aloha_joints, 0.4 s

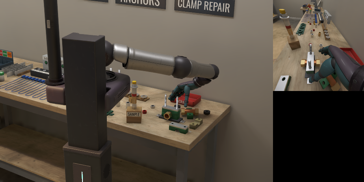R joints 61 103 76 45 -45 87 -71, 513 -227 94, -41 27 -87, 54 84 0, 96, tips 15 -12 123, 21 106 124, 4 106 125, -12 107 122, -28 104 102. Torso joints 843. Base. Camera -1503 -717 969, 88 31 -37, 34 -94 0
[1.064, 1.794, 1.326, 0.777, -0.787, 1.523, -1.239, 1.00, 0.015, -0.012, 0.123, 0.021, 0.106, 0.124, 0.004, 0.106, 0.125, -0.012, 0.107, 0.122, -0.028, 0.104, 0.102, 0.843, 0.000, 0.000, 0.000]

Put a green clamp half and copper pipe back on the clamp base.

[1.227, 1.841, 1.342, 0.861, -0.774, 1.092, -0.874, 1.00, 0.016, -0.012, 0.123, 0.021, 0.106, 0.124, 0.004, 0.106, 0.125, -0.012, 0.107, 0.122, -0.028, 0.105, 0.102, 0.843, 0.000, 0.000, 0.000]
